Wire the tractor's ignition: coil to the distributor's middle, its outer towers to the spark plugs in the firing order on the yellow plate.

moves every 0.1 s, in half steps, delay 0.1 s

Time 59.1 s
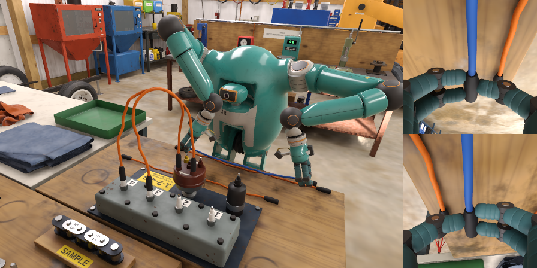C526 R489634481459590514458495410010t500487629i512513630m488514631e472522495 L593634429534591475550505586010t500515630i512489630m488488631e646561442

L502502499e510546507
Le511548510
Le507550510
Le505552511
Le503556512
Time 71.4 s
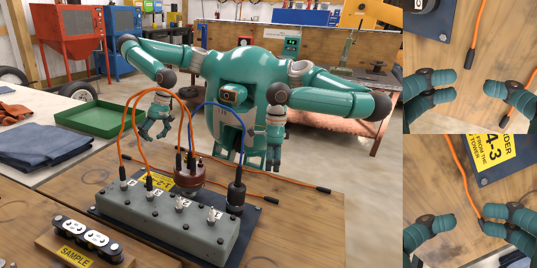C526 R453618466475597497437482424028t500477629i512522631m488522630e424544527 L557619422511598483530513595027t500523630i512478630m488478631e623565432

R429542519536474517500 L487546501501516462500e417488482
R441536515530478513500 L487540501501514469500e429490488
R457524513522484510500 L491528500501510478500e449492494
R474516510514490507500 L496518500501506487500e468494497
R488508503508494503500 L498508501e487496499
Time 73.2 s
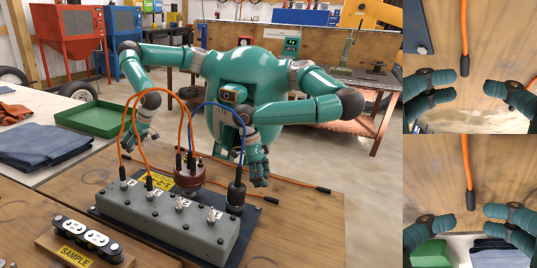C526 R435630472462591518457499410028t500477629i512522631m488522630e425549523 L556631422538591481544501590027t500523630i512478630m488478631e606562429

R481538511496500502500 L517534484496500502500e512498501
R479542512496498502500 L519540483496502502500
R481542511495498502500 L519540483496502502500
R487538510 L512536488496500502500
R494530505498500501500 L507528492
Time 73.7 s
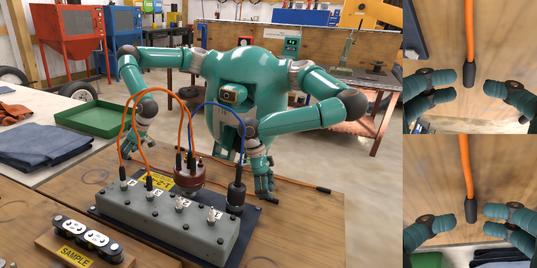C526 R430640474460590514457495410028t500477629i512522631m488522630e423554526 L560641418537590477544505590027t500523630i512478630m488478631e609565429

R496524502 L504522498
R498518501 L502520499
R500512500 L500514500
R502508499 L500508500
Li500500501
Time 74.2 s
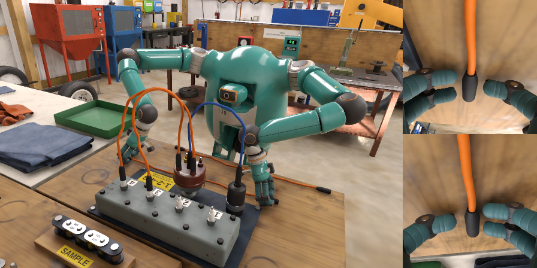C526 R429644474460590514457494410027t500477629i512521630m488522630e423556526 L560645417536590477544505590027t500523630i512479629m488478631e609567429

R500506500
hold
Ri500501502 Li500499502
Rt500505500i500498502m500496500 Lt500496500i500503502m500505500
Rt500506500i500497502m500495500 Lt500495500
Ri500497502m500495500 Li500504501m500505500
Rt500503500i500496501m500495500 Lt500497500i500504501m500505500
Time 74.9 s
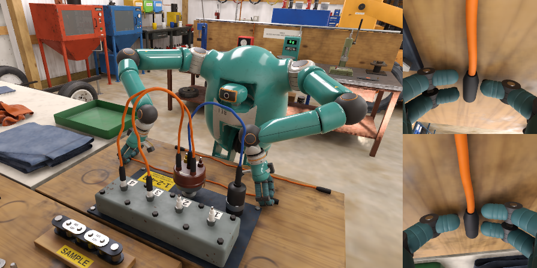C526 R429644474460591513457494410018t500482630i512519629m488517630e423556526 L560645417536590477544505590019t500518630i512481630m488483631e609567429

Rt500502500m500495500 Lt500497500i500504501m500505500
Rt500502500i500497501m500495500 L501504502t500497500i500504501m500505500
Rt500503500i500497502m500495500 Lt500497500i500504501m500505500
Rt500499500i500497502m500501500 Lt500501500m500501500
Ri500497502 Li500504501
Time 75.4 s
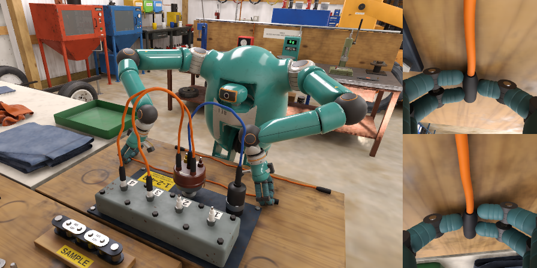C526 R429644474460591513457494410013t500484630i512515629m488513631e423556526 L560645417536590477544505590012t500516630i512486629m488487632e609567429

Ri500496501 Lt500496497i500501500m500505497
Lt500487492i500507497m500511494
Ri500497502 Lt500480486i500513493m500516490
Rt500509496i500496499m500493497 Lt500479485i500515492m500518488
Rt500517490i500491495m500487493 Lm500520488
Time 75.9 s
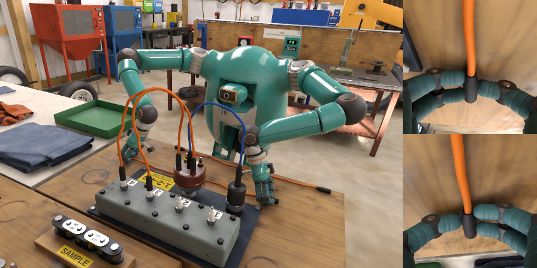C526 R430644474460591514457494410011t500484629i512511629m488513630e423556526 L560645417536590477544505590010t500515629i512488629m488488631e609567429

Rt500521485i500486491m500483490 L501502502t500479485
R501498502 L501498502
R501490502t500520486i500484491m500481489 L500490500
R500476500t500519487i500485492m500482490 L500476500t500480485m500519488
R500466500t500516490i500488494m500485492 L500464500t500483488i500511494m500516490
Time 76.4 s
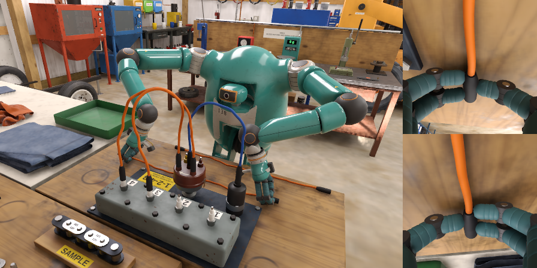C526 R430641474460590514457495410009t500486629i512511629m488513631e423555526 L560642418536590477544505590010t500515630i512488629m488487631e610566429

R500464500t500514491i500489494m500486492 L501462502t500485490i500510495m500515491
R500464500t500516490i500488494m500485492 L500466500
R498472501 L500474500
R500484500 L500482500
R500494500
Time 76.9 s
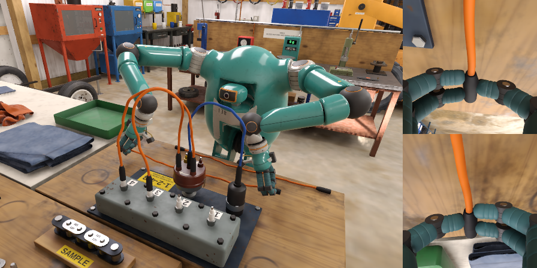C526 R430634474460590514457495410009t500486630i512511630m488513631e423550528 L560634418536590477544505590010t500515630i512488629m488488631e611561429

hold
hold
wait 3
R501502502
hold
hold
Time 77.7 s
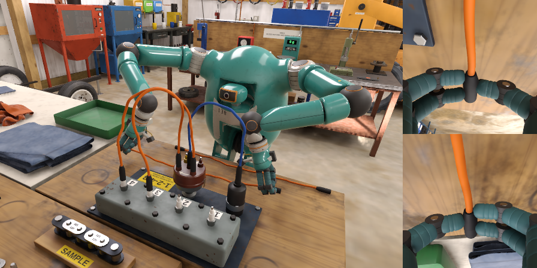C526 R430634475460590514457495410009t500486630i512511630m488513631e423550528 L560634418537590477544505590010t500515630i512488629m488488631e611561429

R498502501
hold
R500500500 L500502500501500502500
R507496497497502497500 L500498500502500505500
R515492495492504493500 L502494499502500510500
R525486493486506484500 L504488498506500517500
R536480488481508478500 L504484498511498526500
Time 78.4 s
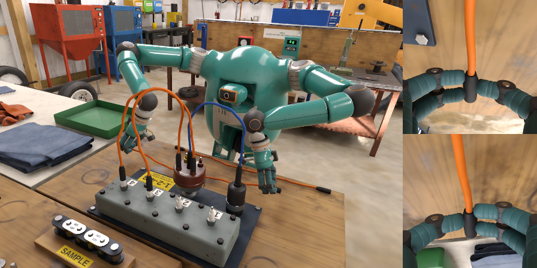C526 R433632474465593510454492411009t500486630i512511630m488513631e422550531 L560633417530593479544506590010t500515630i512488629m488488631e615560430

R552472483475510469500 L503478497514498535500
R563468480471514465500 L505474496517498543500
R567466479468516462500 L505472496519496546500
R568466480467516460500e487490545 L505472496519496548500
R568466480467514460500 L505472496519498548500
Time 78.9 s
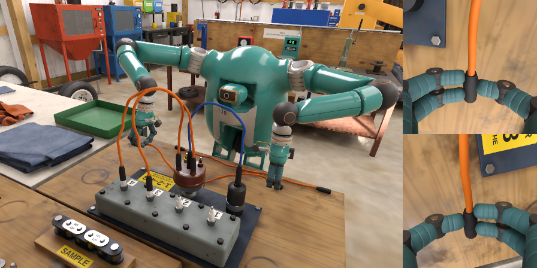C526 R450624468496599486440486421009t500486630i512511630m488513631e418547541 L560627417492600495538508592010t500515630i512488629m488487631e637556437

R569466478465514461500 L504472494518498549500
R569464478465514461500 L504470494518496549500
R570466480467516460500 L506474495519496548500
R570466480467516460500 L506476495519496546500
R569468478465514461500 L505476496519496546500
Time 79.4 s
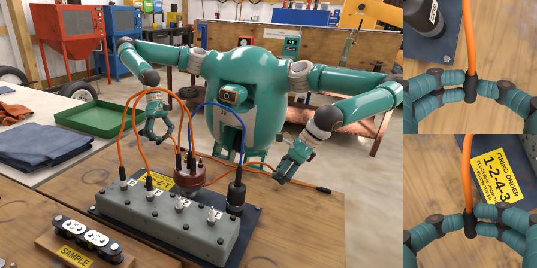C526 R471613461528582451423488437009t500486630i512511630m488513631e416549551 L561618416446583512531507595010t500515629i512488630m488487631e653555448

R569468478465514461500 L502474495518498549500
R570468480468514462500 L499474492517498547500
R566468477470516467500 L488474483516496541500
R563470474474520472500 L475474474514496535500
R556472468479524479500e505572463 L459472462510494528500e480554480
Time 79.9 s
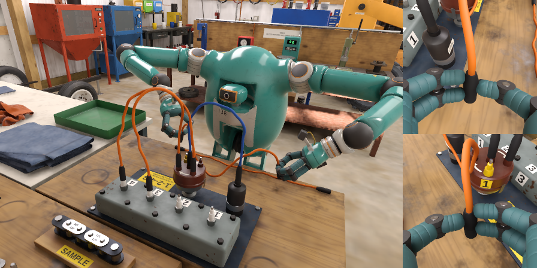C526 R488605455539557428413497450009t500486630i512511630m488513631e415559552 L558611412420557519526504596010t500515629i512488630m488487631e658561451

R549470463483530486500e512574444 L444470448507494521500e465568472
R542468457486534493500e523570424 L432470436505492515500t500484490i500511493m500516490
R537470455489536496500e535562407 L422470428502492510500t500485491m500516491
R534470454490538498500e546548396 L416468426501492508500t500484490m500516490
R533472457492538497500 L413468429501492506500t500482488i500513492m500518489
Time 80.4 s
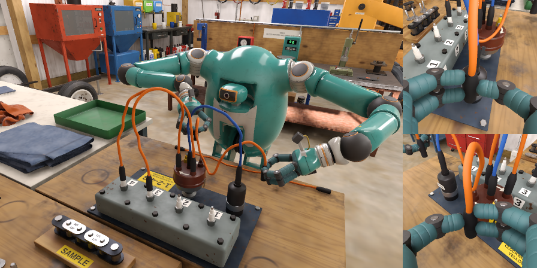C526 R499595442515545412401500483009t500486630i512511630m488513631e422576530 L536601393412544515519503598010t500515630i512488629m488487631e642573440

R532474459493540499500 L413470438501490506500t500480487i500514491m500520488
R530476465494542501500 L414474449502488505500t500479485i500515490m500520487
R524482471496546500500t500517488i500487492m500484490e582500400 L412482465502488504500
R517486475497546499500t500516489i500488493m500485491e581474411 L409486482499490503500t500481487i500514491
R508490474498542501500t500517489i500487493m500484491e571468429 L406492496498490501500t500481486
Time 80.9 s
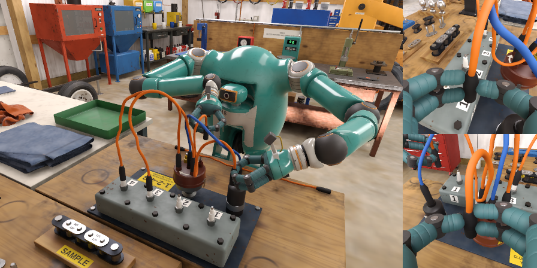C526 R506590434480541411403501523009t500486630i512511630m488513631e443578503 L512596383409541508510503599010t500515630i512488629m488487631e620574432

R498494472501538502500e560468447 L406498505500490500500t500482488i500513492m500518489
R490500467501530502500m500485491e541466464 L409502508500492500500t500484489i500511494m500516491
R485500463500520500500e522460477 L415500505500494500500
R481502462500514500500e510462487 L427504504
R483502466500508500500e504464494 L442504502
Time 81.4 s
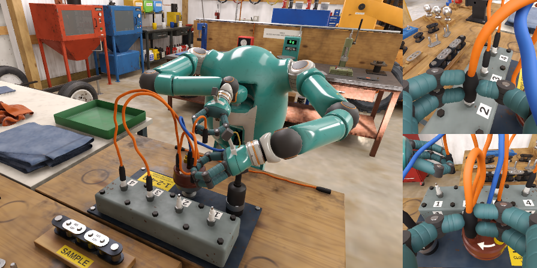C526 R503590426461541418410500543009t500486630i512511630m488513632e453568494 L491596384409541503505503600010t500515630i512488629m488487632e603574430

R487500475500504500500e501470497 L459498501t500483488i500512493m500517490
R492502486e499480498 L474500501500498500500t500481487i500514493m500519489
Re500490500 L487502501t500479484i500515491m500520487
R499500498 Lt500478484i500516491m500521487
hold
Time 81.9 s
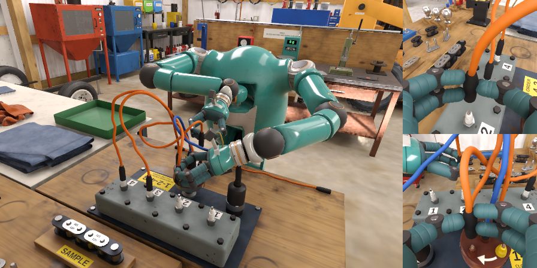C526 R501590422459541418410500545009t500486630i512511631m488513632e453563494 L485596384408540503504503600009t500515630i512488630m488487632e597573430

hold
hold
hold
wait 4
R498506501e500496500 L500508500
R499514503497500499500e501492497 L502516499501500497500
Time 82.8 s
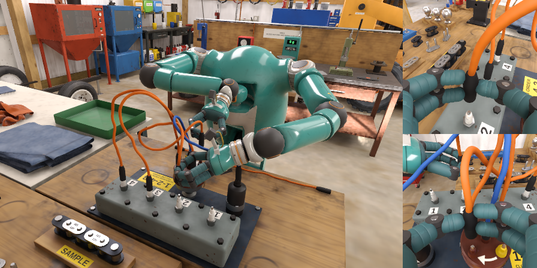C526 R501590422460541418410500544009t500486630i512511631m488513632e453563494 L485596384408540503504503600009t500515630i512488630m488487632e597574430

R500524504e503488497 L502528499503500497500t500479484i500515491m500520487
R500530504496500500500e505488498 L502534499505500496500t500482488i500512493m500518490
R500528504e505490498 L503532501t500484489i500511494m500516491
R502528504e505496498 L503530501501500497500
R501528502e505498498 L502530499
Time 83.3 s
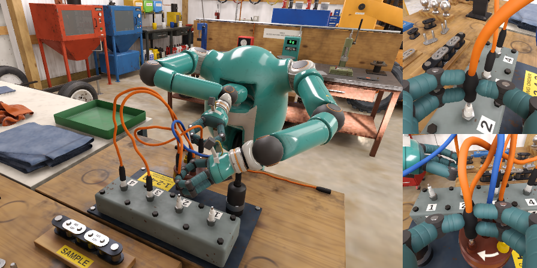C526 R501598423460539417410502544009t500486630i512511631m488513632e454561493 L486605384410543504505500600009t500515630i512488630m488487632e596577430

R500522500e505496498 L499522498
R500522500e505496496 L500522500
R500522500e506494495 L500522500
R500518500e507492497 L500520500
R500516500e505492498 L500522500t500483488i500512493m500517489
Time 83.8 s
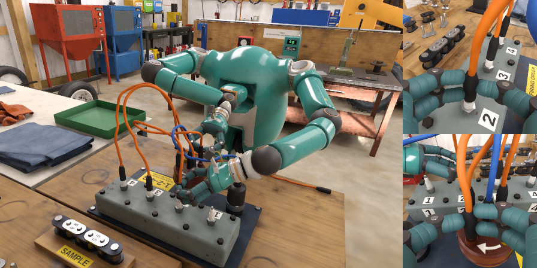C526 R501603423460538417410502545009t500486630i512511631m488513632e455559492 L486610384410543504504500600009t500515630i512488630m488487632e595580431

R498520501t500518487i500486491m500483490e505494496 L500526500t500481486i500514492m500519488
R497520499t500520485i500484490m500481488e506494495 L500530500t500479485i500515491m500521487
R497520499t500522483i500483489m500480487e506494495 L499530498t500478484i500516490m500521486
R497522499e506494495 L499534498
R496522500e506494495 L499538498
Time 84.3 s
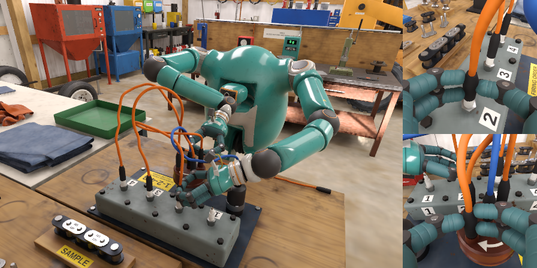C526 R501605423460537417410502544009t500486630i512511631m488514631e457557491 L486612384409542504504500600010t500515630i512488630m488487632e594582432

R496522502e507492497 L499534498
R496524500e508494494 L499536498
Re506496495 L499538498
hold
L501538497500500496500
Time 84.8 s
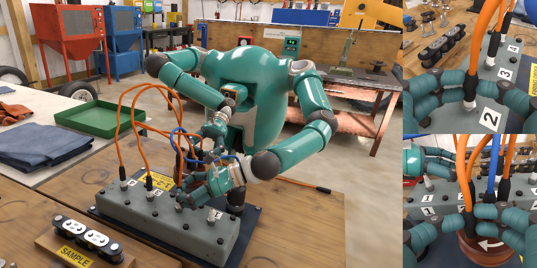C526 R501605423460537416410503544009t500486630i512511631m488514631e459553491 L486612384409541503504501600010t500514629i512488630m488487632e593582432

hold
hold
R496520502e505498498 L499528498
R496514502e507486497 L499520498
R496510502e510482498 L499514498
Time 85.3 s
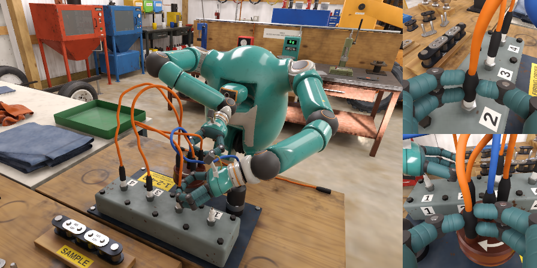C526 R501605423460538417410503544009t500486630i512511631m488514631e459551490 L486612384409542503504500600010t500515629i512488630m488487632e594582431

R496508502t500522484m500480488e508484499 L499510498t500483489i500512493m500517491
R496506500t500516489i500489493m500486492 L499508498t500494497i500505498m500506497
Rt500502496i500501498m500498497 Lt500501500i500499500m500499500
Rt500492500i500510500m500507499 L500508500t500502500i500498500m500498500
Rt500491501i500511500m500509499 L500508500t500503500i500497500m500496500
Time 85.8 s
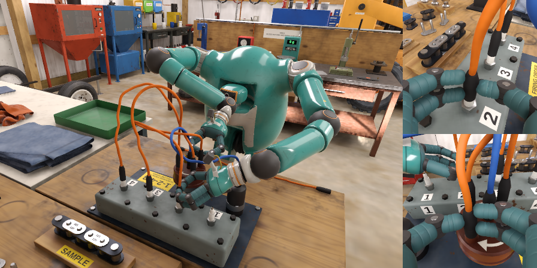C526 R501606423460538417410502544010t500485629i512512630m488513630e460549490 L486612384410543503504500600011t500516630i512487630m488487632e595581431

Rt500491502i500510501 Lt500504500i500496500m500495500
Rt500496500i500504500 Lt500508499i500491500m500492499
Rt500499499i500501500 Lt500506500i500493501
Rt500501499 Lt500503500i500496501m500496499
Rt500501500
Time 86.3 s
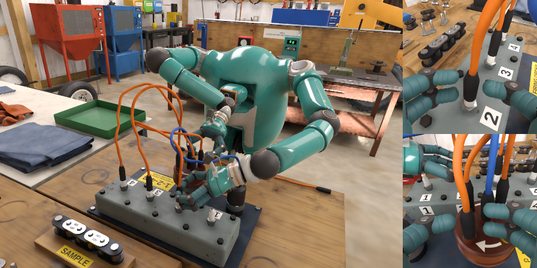C526 R501606423460538417410502544028t500477629i512522630m488522630e460548490 L486612384410543503504501600028t500524629i512479631m488478631e595581431

R501506502 Lt500499500
R502504505 L504504500
R506498508 L511500500
R509486516 L518492496
R512476523e512468501 L527486492
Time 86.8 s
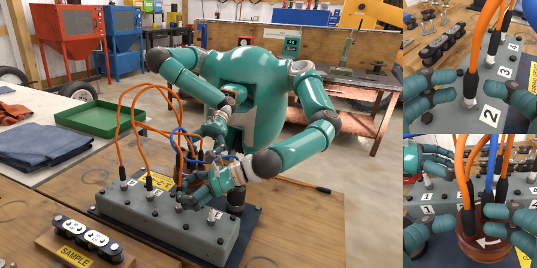C526 R502603426460538417410502544028t500477630i512522630m488522630e460547490 L489611383410543503504501600027t500523629i512478631m488478631e597581431

R513470529e519452503 L537478484
R514466531e515456504 L545474473
R511472530 L556476464
R506480528504500500500 L567482459501500497500
R503490525507498501500 L581482461500502496500
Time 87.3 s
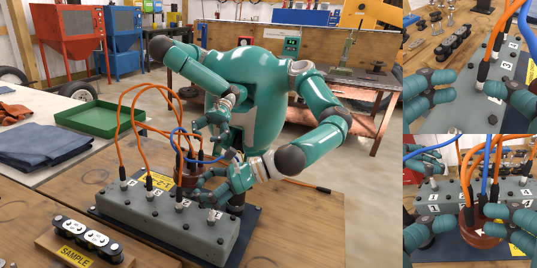C526 R505596433460539417410501544028t500477630i512522630m488522630e463538492 L502604376410544503504501600027t500523629i512478631m488478631e604577430

R497496523508494503500 L593478472499502492500
R494500520512490503500 L605478484497502488500
R491502519518488505500 L608478496495504485500
R490502517524482509500 L606484507495504478500
R488504518529478511500 L600492519494506472500
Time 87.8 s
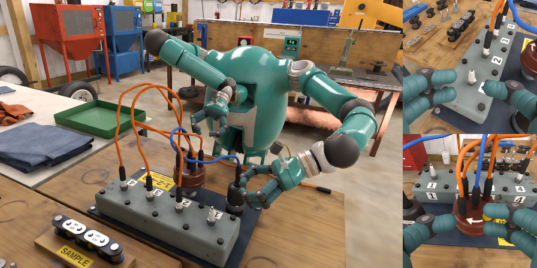C526 R503595439468550420406489531028t500477630i512522630m488522630e457532496 L532598373418557503507504600027t500523629i512478631m488478631e621569432

R487504519534476511500 L596502529492508468500e567450518
R486506517538472511500e458480539 L591508536493508464500
R485508520541470514500e462482537 L588512544491508460500
R485516524543470513500 L583518548491508460500
R486516528541470514500 L577520553492510462500
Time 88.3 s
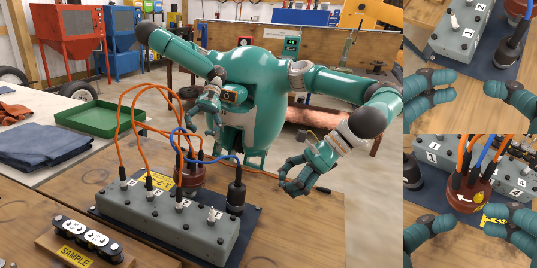C526 R500598444478572434404473502028t500477630i512522630m488522630e448526506 L555601383439580503515509598027t500523629i512478631m488478631e639557438

R484522533541470514500 L573526559494510461500
R482528539544470515500 L570530563491508460500
R484530542544470515500 L567532566491508460500
R485532544541470514500 L565532567491508460500
R486534546541470514500 L565534567493508459500
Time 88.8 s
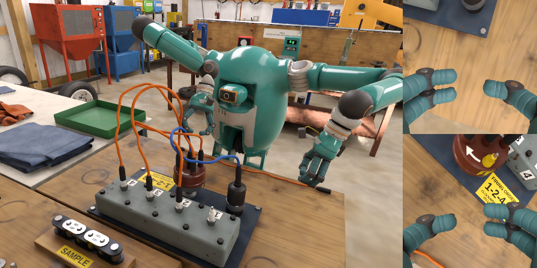C526 R496605456482590461413467463028t500477630i512522630m488522630e445523510 L575609400472596498526510596027t500523629i512478631m488478631e651549447

R484536553544468515500 L561536567493508459500
R485540559544468515500 L555538569492508462500
R486544567541470514500 L552540571492510462500
R489548573541470514500 L550542572493508459500
R488548576544470515500 L548542573493508459500e496504495
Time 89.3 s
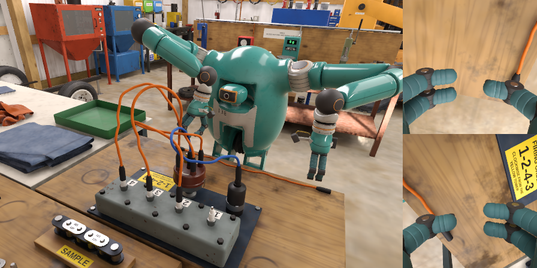C526 R492618476475597496436480426028t500477630i512522630m488522630e445527508 L593620421512599489538505593027t500523629i512478631m488478631e655547451

R487548574542470516500 L547540571492508462500e492506493
R491542568539472513500 L544538564493508464500
R491538559534476511500 L539534557495506469500
R493528543524484509500 L527524541495504478500
R496516526515490504500 L516516526498502486500
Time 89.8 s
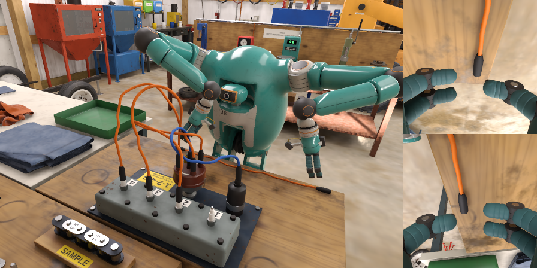C526 R489627491463591517454498411028t500477630i512522630m488522630e449534501 L603628435537591481544501590027t500523629i512478631m488478631e653551448

R499508512507496501500 L508508512
L502502504501500497500
R500500500
R500500500500500500500
Re504494500 L500502500
